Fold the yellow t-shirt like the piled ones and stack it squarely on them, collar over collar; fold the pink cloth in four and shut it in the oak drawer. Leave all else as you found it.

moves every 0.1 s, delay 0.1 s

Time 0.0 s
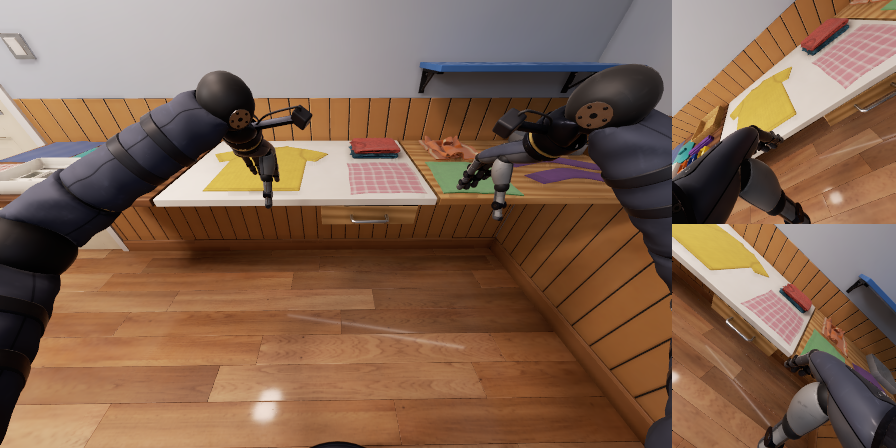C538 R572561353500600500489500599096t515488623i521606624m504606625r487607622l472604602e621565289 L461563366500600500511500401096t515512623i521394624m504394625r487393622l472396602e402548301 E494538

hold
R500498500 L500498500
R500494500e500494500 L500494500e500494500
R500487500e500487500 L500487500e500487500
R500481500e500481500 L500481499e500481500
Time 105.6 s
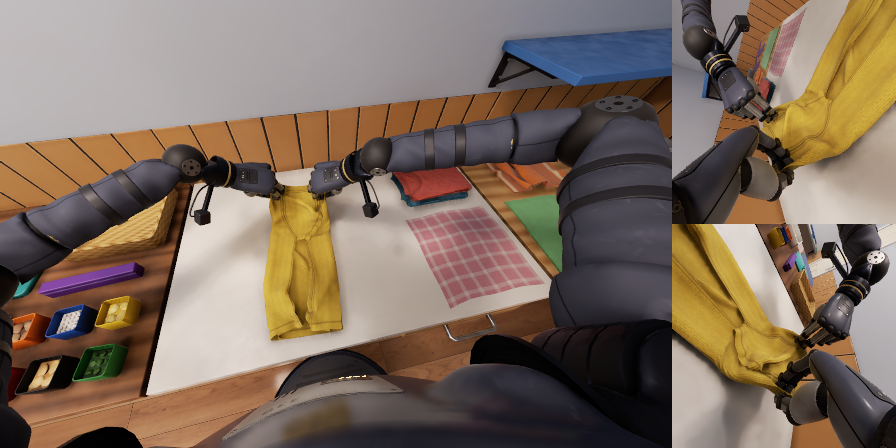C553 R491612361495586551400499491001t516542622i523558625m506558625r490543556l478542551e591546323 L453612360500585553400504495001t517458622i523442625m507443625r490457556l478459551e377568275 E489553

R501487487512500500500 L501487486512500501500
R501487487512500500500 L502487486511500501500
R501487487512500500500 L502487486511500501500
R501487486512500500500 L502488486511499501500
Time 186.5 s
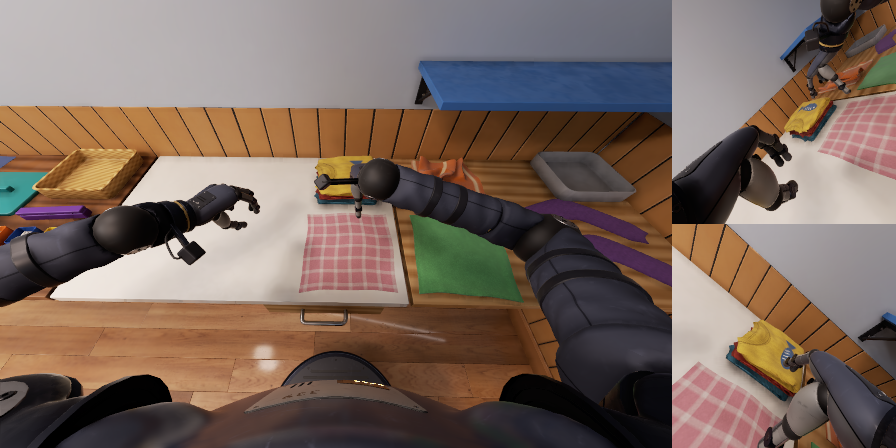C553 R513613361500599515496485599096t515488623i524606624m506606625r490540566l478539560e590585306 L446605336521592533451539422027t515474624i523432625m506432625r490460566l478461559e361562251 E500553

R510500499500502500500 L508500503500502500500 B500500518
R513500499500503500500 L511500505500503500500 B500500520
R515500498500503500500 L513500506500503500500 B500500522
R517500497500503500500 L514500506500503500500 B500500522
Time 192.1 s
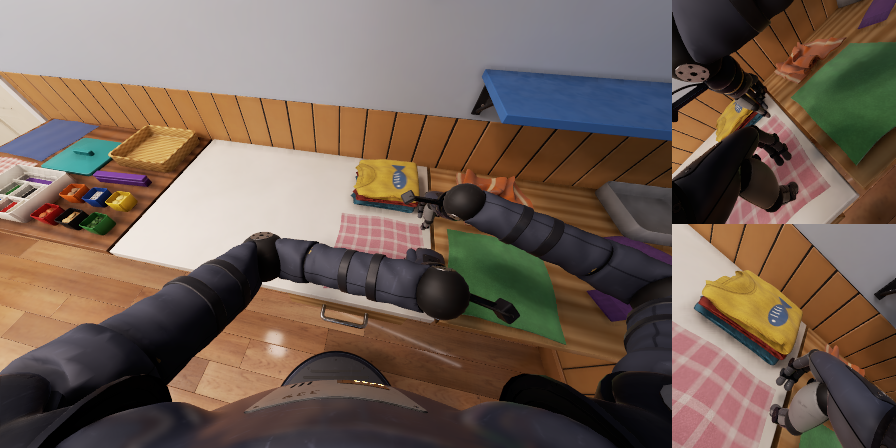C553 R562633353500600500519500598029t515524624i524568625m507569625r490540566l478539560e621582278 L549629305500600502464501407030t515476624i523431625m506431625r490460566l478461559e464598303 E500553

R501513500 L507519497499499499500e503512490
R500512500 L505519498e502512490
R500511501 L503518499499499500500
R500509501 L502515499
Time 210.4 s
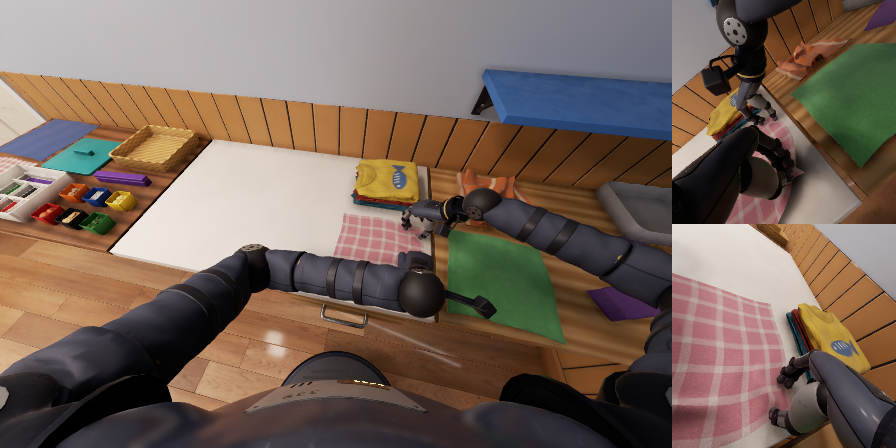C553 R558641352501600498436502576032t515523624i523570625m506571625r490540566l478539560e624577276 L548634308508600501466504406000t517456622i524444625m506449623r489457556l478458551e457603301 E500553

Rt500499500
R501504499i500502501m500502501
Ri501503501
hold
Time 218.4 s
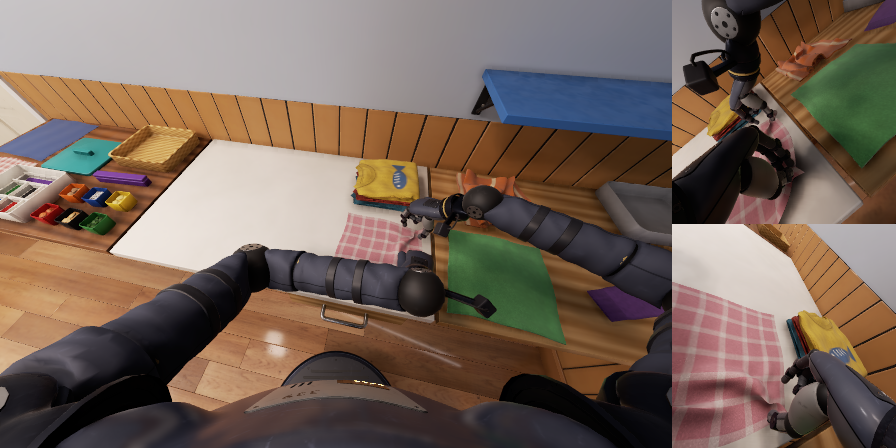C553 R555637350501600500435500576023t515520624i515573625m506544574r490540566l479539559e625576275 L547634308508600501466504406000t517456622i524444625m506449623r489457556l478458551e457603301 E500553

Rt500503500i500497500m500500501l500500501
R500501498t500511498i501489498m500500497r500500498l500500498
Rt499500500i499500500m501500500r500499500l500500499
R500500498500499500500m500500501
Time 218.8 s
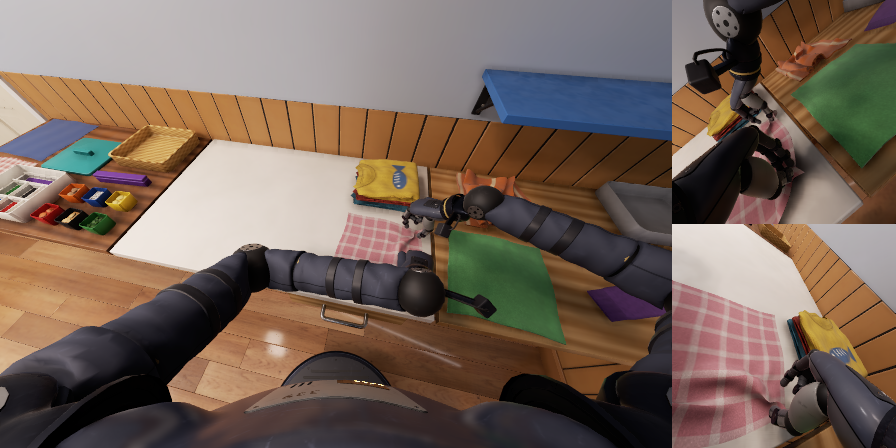C553 R556638349501600500434500575011t515528624i516565625m506544573r490541565l478539559e626576274 L547634308508600501466504406000t517456622i524444625m506449623r489457556l478458551e457603301 E500553

R500500499i499506501r500500501l501500501
R501501499500499500500t500498500
hold
R500500498500499501500
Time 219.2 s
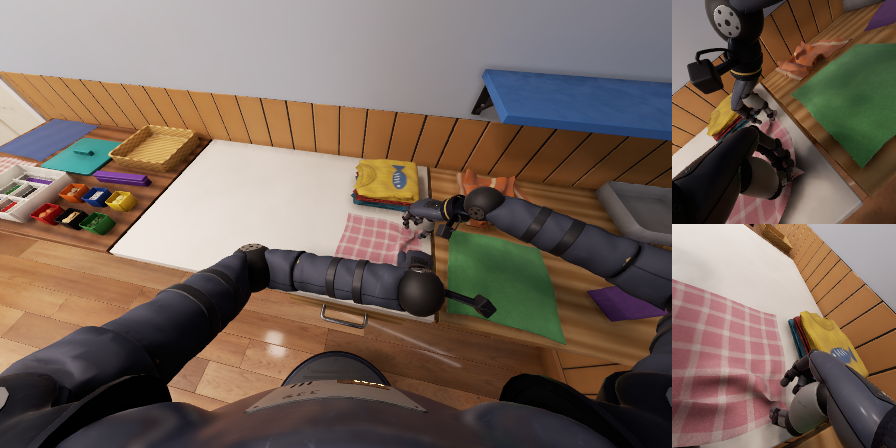C553 R556638349501600500433500574018t515523624i515570625m506544575r490540566l479539559e626576274 L547634308508600501466504406000t517456622i524444625m506449623r489457556l478458551e457603301 E500553

R500500498
hold
hold
R501500499500499500500
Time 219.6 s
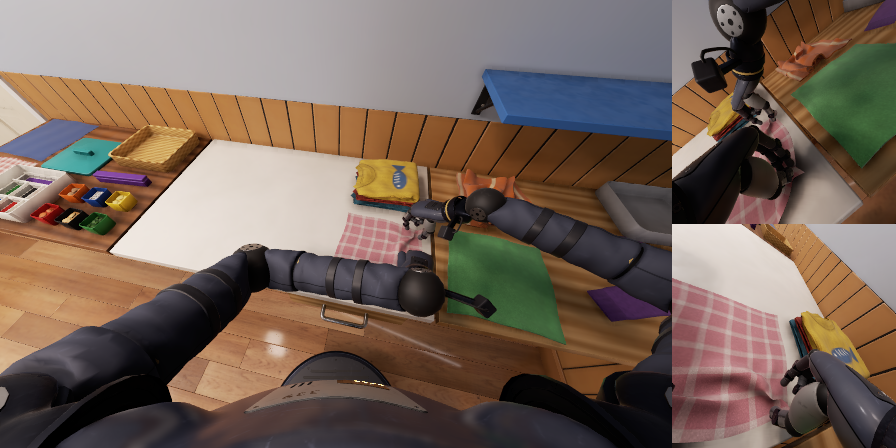C553 R556638348500600500432500574018t515523624i515570625m506544575r490540566l479539559e626575274 L547634308508600501466504406000t517456622i524444625m506449623r489457556l478458551e457603301 E500553

hold
hold
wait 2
R499502500499500500500
R498505501498500499500
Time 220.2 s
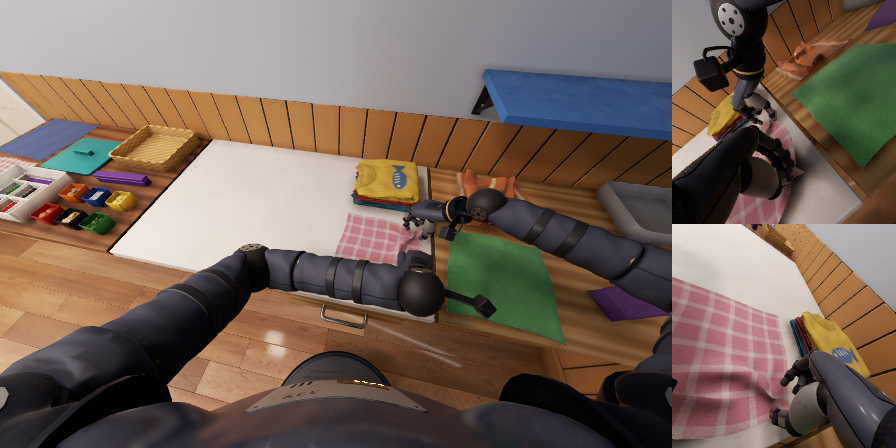C553 R556638348500600500432500573018t515523624i515570625m506544575r490540566l479539559e626575273 L547634308508600501466504406000t517456622i524444625m506449623r489457556l478458551e457603301 E500553

R498505502497500498500
R498504502497500497500
R498502502
hold
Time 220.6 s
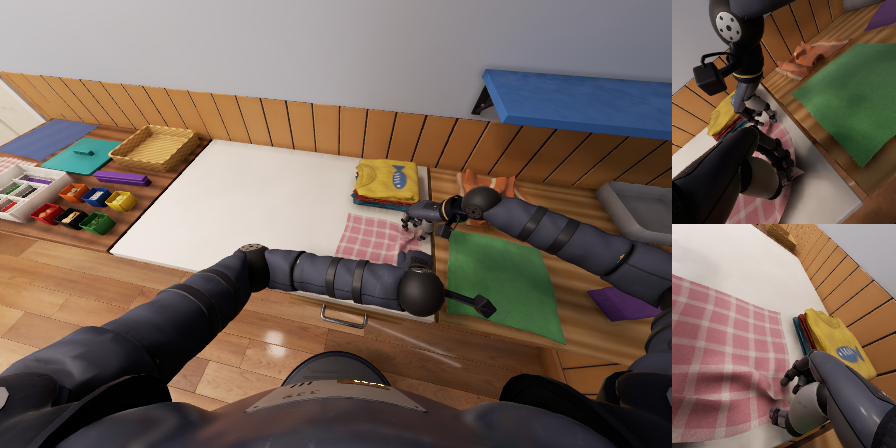C553 R556640349503600496432505573018t515523624i515570625m506544575r490540566l479539559e624577276 L547634308508600501466504406000t517456622i524444625m506449623r489457556l478458551e457603301 E500553

R500500500
R500501499
hold
R500501500
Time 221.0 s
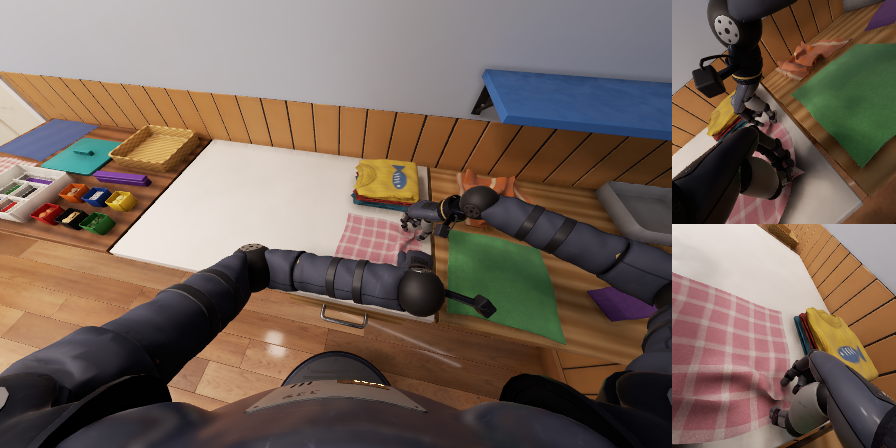C553 R555641349503600496432505573018t515523624i515570625m506544575r490540566l479539559e624577276 L547634308508600501466504406000t517456622i524444625m506449623r489457556l478458551e457603301 E500553

R500501500
hold
R499501500t500503500i500497500m500500499
R500502500t501507499i501492499m500500498r500500499l500500499
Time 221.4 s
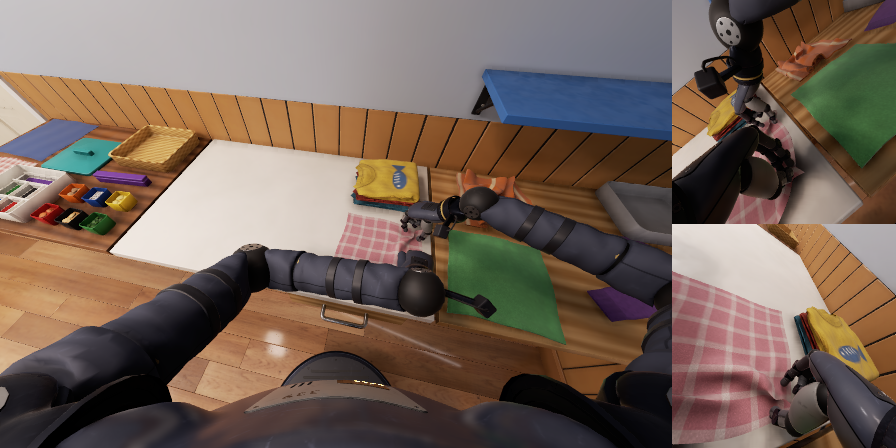C553 R555641349503600496432505573018t515524624i515570625m506544575r490540566l479539559e624577276 L547634308508600501466504406000t517456622i524444625m506449623r489457556l478458551e457603301 E500553

Rt501512497i501487497m500500497r500500497l500500497
Rt501518495i502482494m500500497
Rt501512497i502488496m500500497r500500497l501500497
R500501500t501511497i502491497m500500497r500500497l501501498
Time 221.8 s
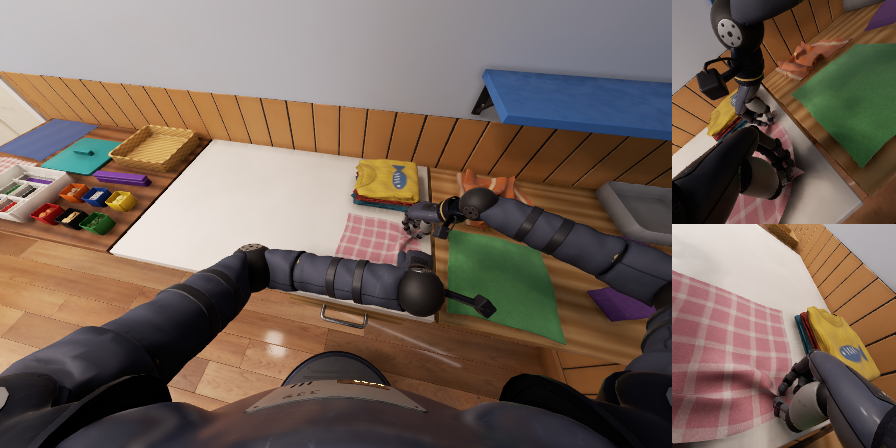C553 R556641349503600496432505573000t516539621i517553621m506544571r490540563l479539556e624577276 L547634308508600501466504406000t517456622i524444625m506449623r489457556l478458551e457603301 E500553

Ri501494499m500500497l501501498
R499501500501500501500t501508498i501493498m500500497r500500497l500500498
R500501500t501509497i501492497m500500497l500500498
Rt501508498i501494498m500500497r500500497l500500498
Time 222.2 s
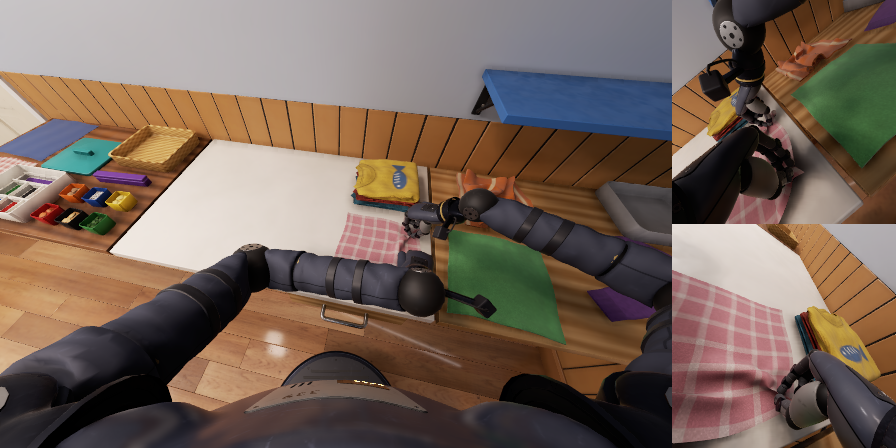C553 R556642349502600497432504573000t516540621i517553622m506544567r490540560l479540554e624577276 L547634308508600501466504406000t517456622i524444625m506449623r489457556l478458551e457603301 E500553

R500501500t501508498i501492498m500500497l500501498
R500502500m500500497r500501498
Rt501511496i501490496m500501498l500501499
Rt501511496i501490496r499501499
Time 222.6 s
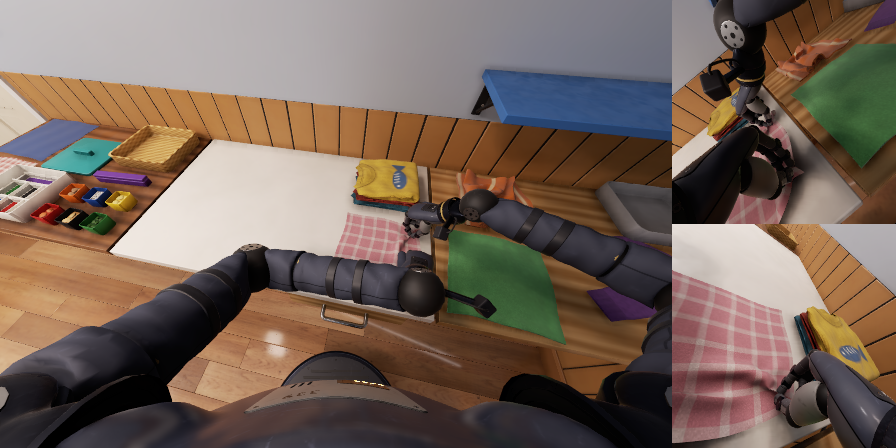C553 R556642349502600497432503573000t516541622i517552623m506545563r490541557l479541552e624577276 L547634308508600501466504406000t517456622i524444625m506449623r489457556l478458551e457603302 E500553

Rt501512496i502489496m500501499r499501499l500501499
R500502499500500501500t501513495i502488495
Rr500502499
Rt501514495i502487495
R500502500501500500500
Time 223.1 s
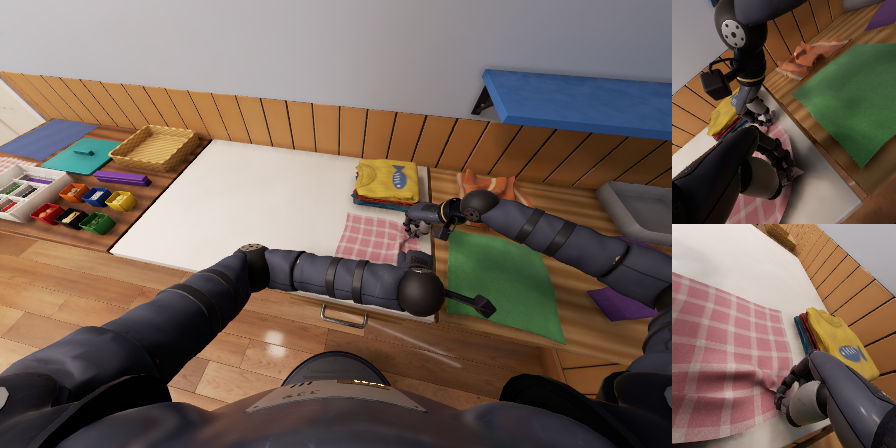C553 R555642349501600498432502573000t516541622i517552623m506545562r490543556l478542551e625577275 L547634308508600501466504406000t517456622i524444625m506449623r489457556l478458551e457603302 E500553

hold
Rt501515494i502487494
Ri502486494
hold
hold
R501503499
hold
Rt502516494
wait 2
R500502499
R499501499
R499499499
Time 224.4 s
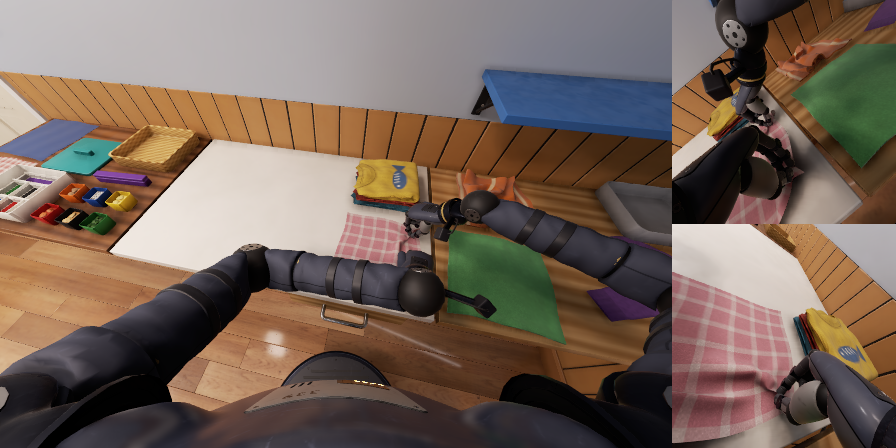C553 R555642349501600499432502573000t515541623i517552624m506545562r490543556l478542551e625577275 L547634308508600501466504406000t517456622i524444625m506449623r489457556l478458551e457603302 E500553

R499497499
R499494499
R499492499
R499492500
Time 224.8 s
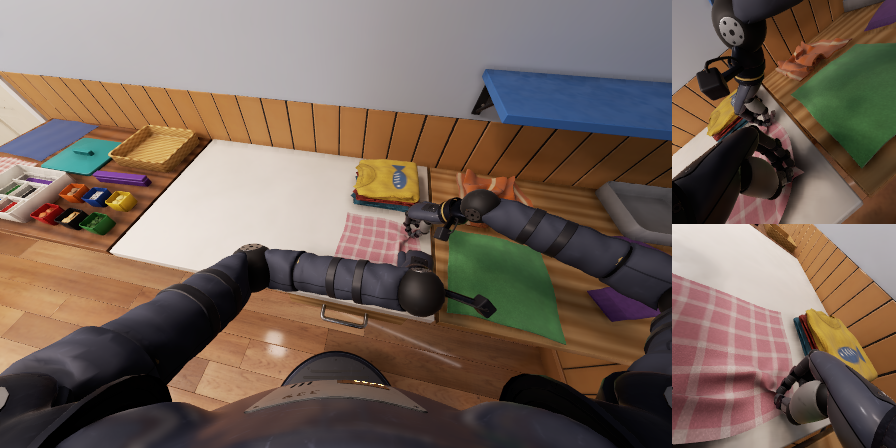C553 R555640348501600498432502573000t515541623i517552624m506545562r490543556l478542551e625577275 L547634308508600501466504406000t517456622i524444625m506449623r489457556l478458551e457603301 E500553

R498492500500500499500
R492493501499499496500 L498499500500500499500
R486494503498499492500 L497497501
R485491504498500491500 L494494501499500498500
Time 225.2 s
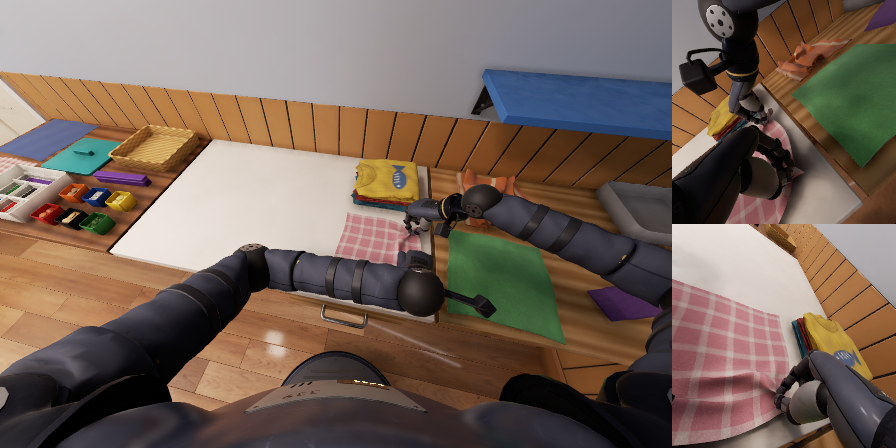C553 R553637349505600498431505573000t515541623i517552624m506545562r490543556l478542551e623577279 L547634308509600501466504406000t517456622i524444625m506449623r489457556l478458551e456603302 E500553

R487487503499500492500 L491491502499500497500
R488485503499500493500 L488487502499500495500
R488485502499500494500 L487484502499500494500
R487485503498500494500i503485493 L485484503498500494500
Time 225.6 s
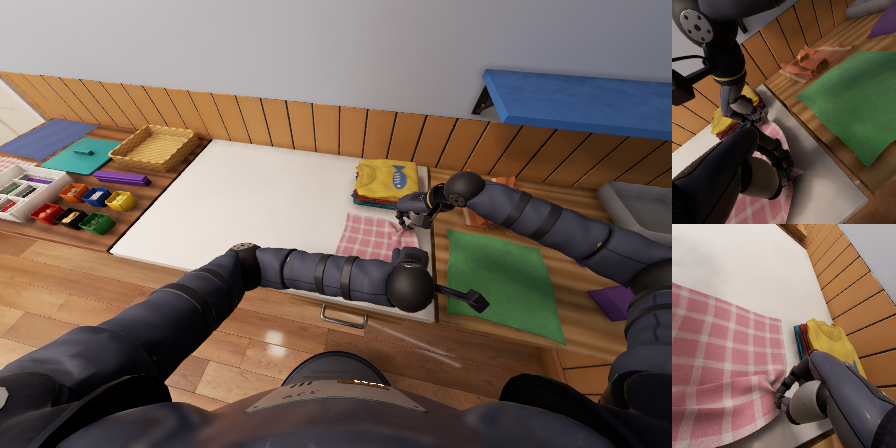C553 R548631350516599496433514572000t515541623i517552624m506545562r490543556l478542551e618577286 L543629309515599500466505406000t517456622i524444625m506449623r489457556l478458551e450603303 E500553

R487486503498500493500 L483485504498500494500
R486487504498500492500 L482485504498500493500
R485487504499500492500 L482486503498500493500
R485488504499500492500 L483488503498500493500e474499500
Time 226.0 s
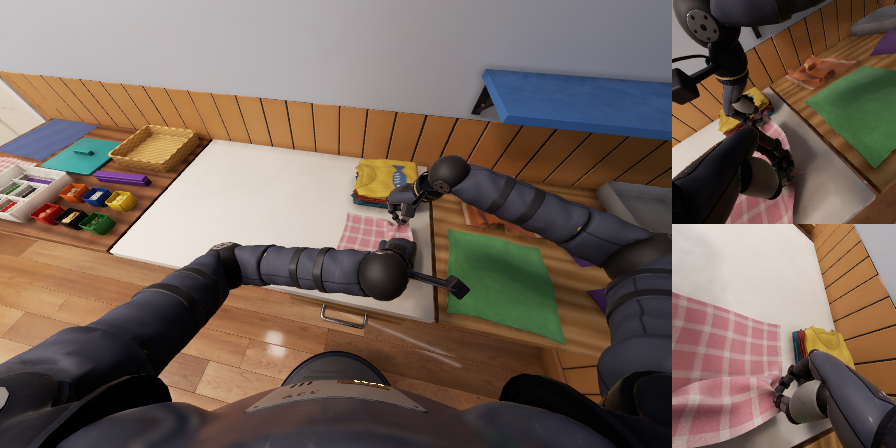C553 R543625351527596493434523572000t518542623i521552624m506545562r490543556l478542551e612575294 L537622310525597497466506406000t517455622i524444625m506449623r489457556l478458551e440604302 E500553

R486491503498500492500 L482489503498500493500
R486493503498500492500 L482491504498500493500
R485494504499500492500 L482494503498501493500
R485496504499500492500 L482496504499500493500
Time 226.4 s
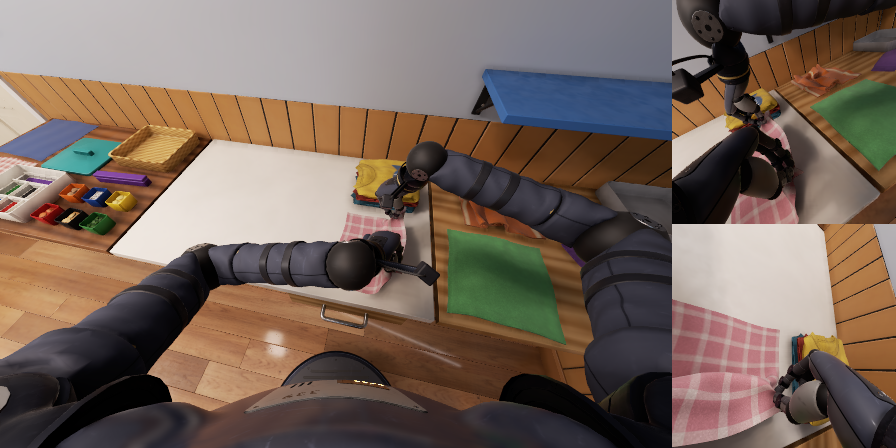C553 R537622353537592491438532571000t518542623i521552624m506545562r490543556l478542551e603574303 L529618311534594495467507406000t517455622i524444625m506449623r489457556l478458551e428604301 E500553

R485498503498500492500 L482498503498500493500
R486500503498500492500 L483501503498500493500
R486502503499500493500 L483503503498500492500
R486504503499500493500 L483505504498500493500
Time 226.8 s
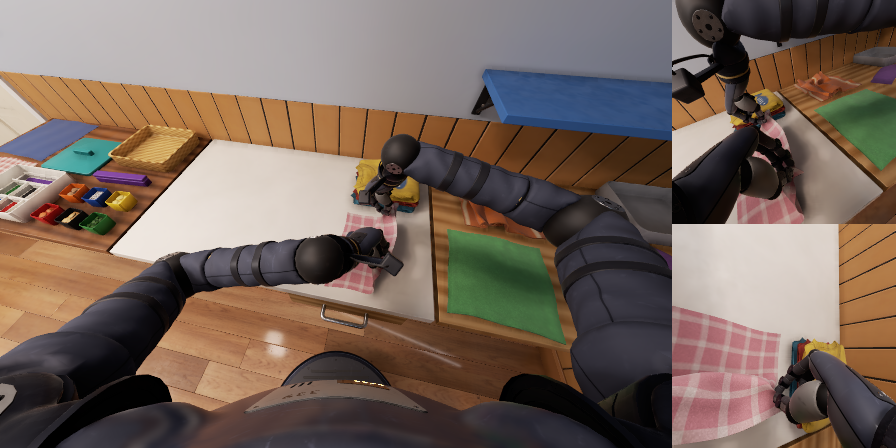C553 R531621354548587489442541570000t518542623i521552624m506545562r490543556l478542551e594573309 L522617312544589492468508406000t517455622i524444625m506449623r489457556l478458551e415606295 E500553

R487505503499500493500 L484506503499500494500e471498486
R489506503499500494500 L486506503499500494500
R490506502499500495500 L488507502499500494500
R492506501499500495500 L490507502499500496500
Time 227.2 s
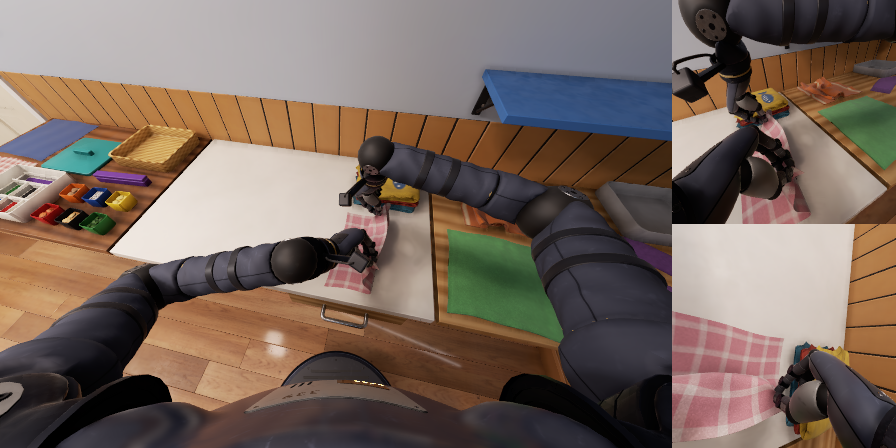C553 R526623355556582488446547570000t518542623i521552624m506545562r490543556l478542551e585574313 L516620314552585491469509406000t517455622i524444625m506449623r489457556l478458551e404605289 E500553

R493505501499500496500 L492506501499500497500
L495503501
hold
hold
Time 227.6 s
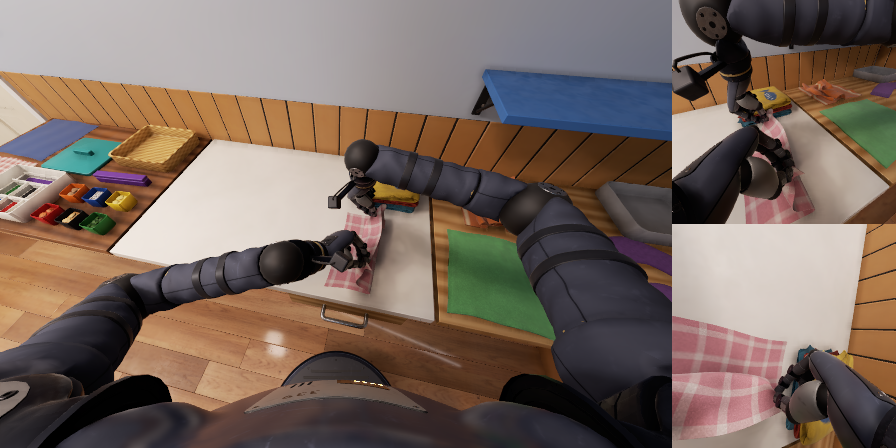C553 R524625355560579487449550569000t517542623i521552624m506545562r490543556l478542551e582574314 L513621314556582490469509405000t517455622i524444625m506449623r489457556l478458551e401605286 E500553

R500500500
hold
hold
hold
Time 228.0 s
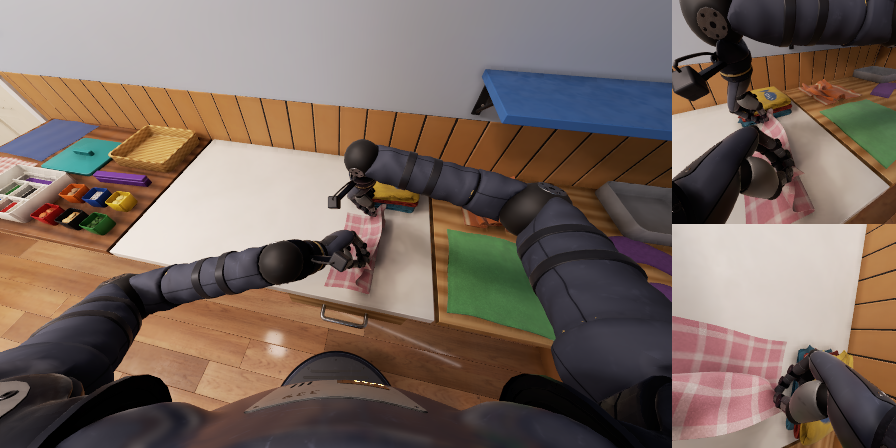C553 R524625356559579487448550569000t517542623i521552624m506545562r490543556l478542551e582574315 L513621314556583490469509405000t517455622i524444625m506449623r489457556l478458551e401605286 E500553

hold
R499499501500500497500e494494504 L499499500499500496500
R498497501499500494500 L497497500498500493500
R496496501498500491500 L494496500498500491500
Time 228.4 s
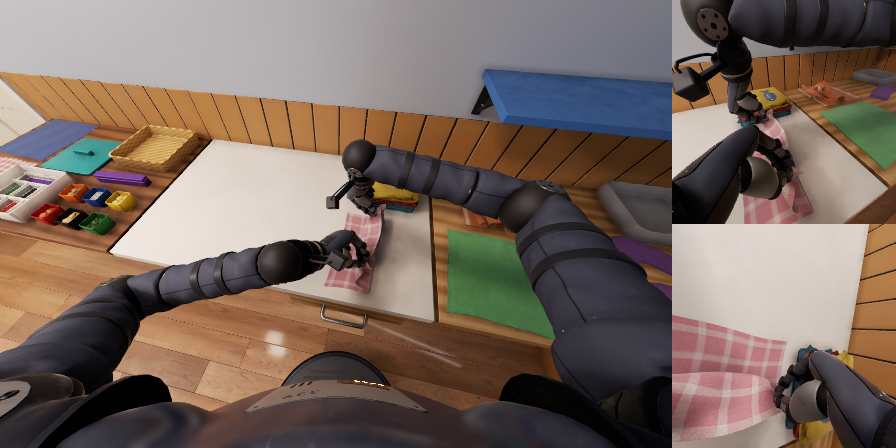C553 R524624356563577486451553569000t517542623i521552624m506545562r490543556l478542551e579572316 L513621314560580489469509405000t517455622i524444625m506449623r489457556l478458551e398605284 E500553

R495496501498500489500 L494496500498501489500
R495496502498500488500 L494497501497501487500
R494497502498500487500 L494497501497500486500
R494499502497499486500 L493498500497500485500
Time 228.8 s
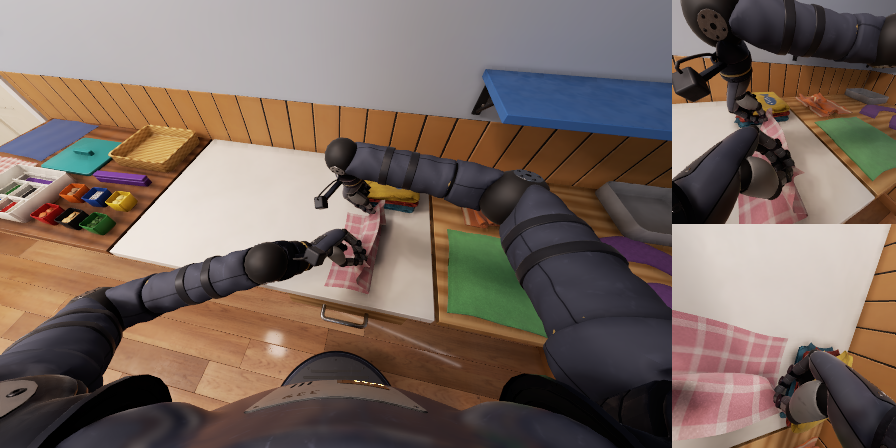C553 R522622356575564484461563567000t517542623i521552624m506545562r490543556l478542551e569570319 L511619314573567485470511405000t517455621i524444625m506448623r489457556l478458551e392605277 E500553

R494500502497499485500e470491506 L492500500497500484500
R493501502498500485500e467487506 L492502501496500484500
R493502502498500485500e468490503 L493502501496500485500
R494503502497500486500 L493503501497500485500
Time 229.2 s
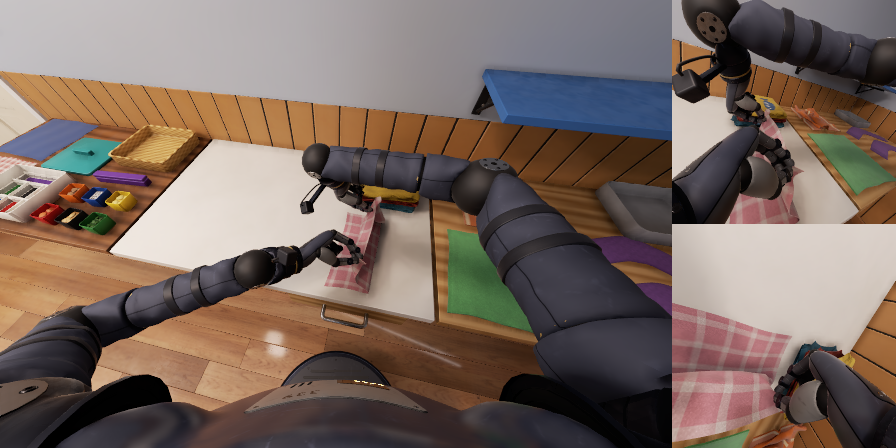C553 R520622357587545482476573564000t517542623i521552624m506545562r490543556l478542551e556566321 L508618315586548482473513405000t517455621i524444625m506448623r489457556l478458551e387604269 E500553

R495504502497500487500 L493505501497500485500
R495504502498500488500 L493506501497500487500
R495504501498500489500e475511495 L494505500497500488500t501486494
R495505501498499491500e478510495 L495505500498500490500
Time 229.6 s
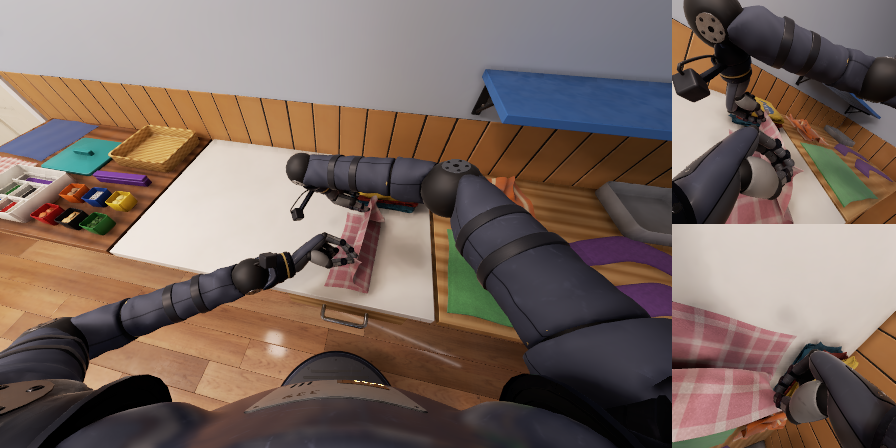C553 R518623358594528480490578562000t517542623i521552624m506545562r490543556l478542551e543568320 L506619315594529481476514404000t517454621i524444625m506448624r489457556l478458551e384604265 E500553

R496505501499499492500 L496505500498500492500
L498503500499500495500
R500501500 L499501500
R501500500500500500500
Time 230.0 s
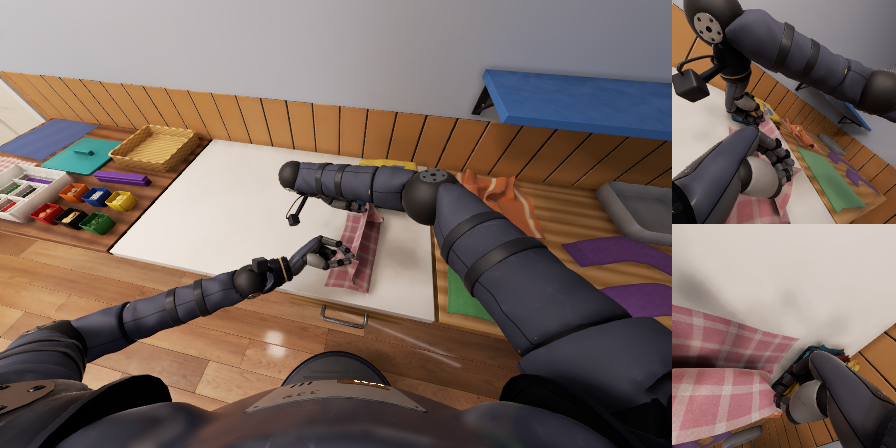C553 R517624358596521481495579561000t517542623i521552624m506545562r490543556l478542551e538570318 L505621315596521481477515404000t517454621i524443625m506448624r489457556l478458551e384604264 E500553

hold
hold
hold
R503499499 L503499499
R506498499 L506498498
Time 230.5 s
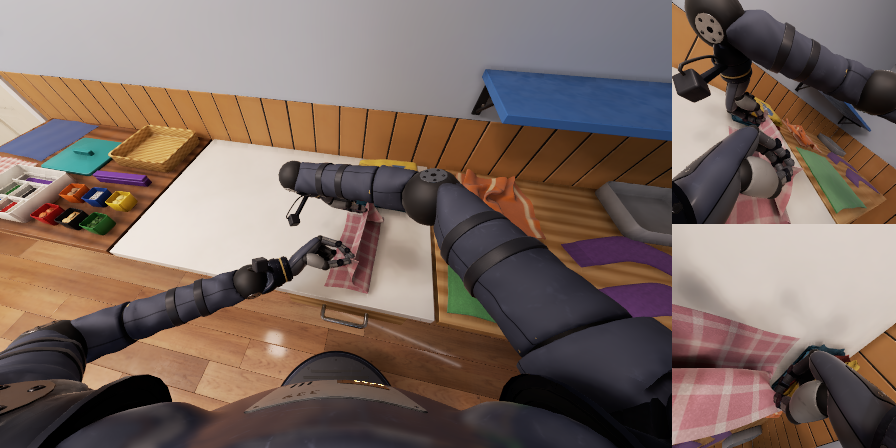C553 R517624358596521481495579561000t517542623i521552624m506545562r490543556l478542551e539570319 L505621315596521481477515404000t517454621i524443625m506448624r489457556l478458551e384604264 E500553

R509497499 L508497498
R511498498 L509497498
R512498498499500500500 L511498497
R513499498 L512498497500500501500
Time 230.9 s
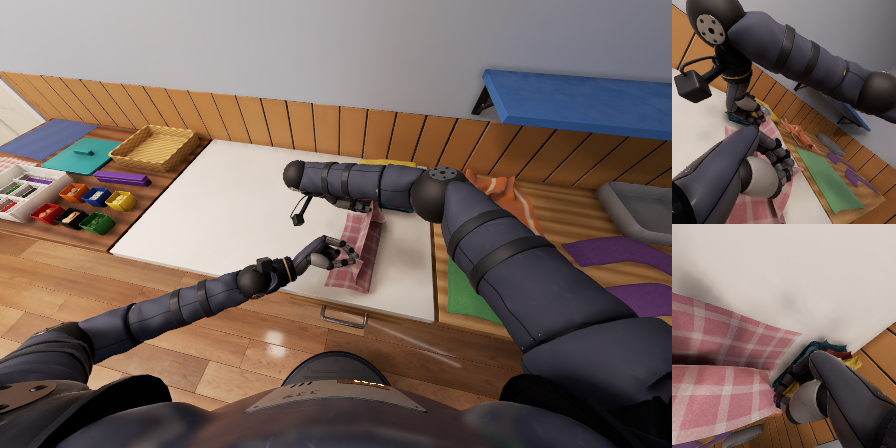C553 R521623357596521481495579561000t517542623i521552624m506545562r490543556l478542551e544569320 L508620314596522481477515404000t517454621i524443625m506448624r489457556l478458551e387607264 E500553

R513499498e514497502 L512498497
R514500497500501500500e512493503 L512499497
R513501497e511491503 L512500497
R513502498e511494502 L511501498
